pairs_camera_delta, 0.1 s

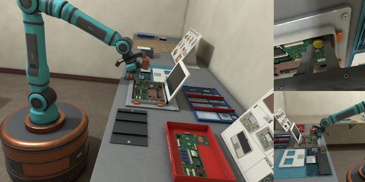R 8 -61 1196, 34 86 39, 3 -43 90, 20. Camera 478, 9 -90 -43

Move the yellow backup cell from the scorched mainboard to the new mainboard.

position x=-1 y=+4 z=+2 grip=-3
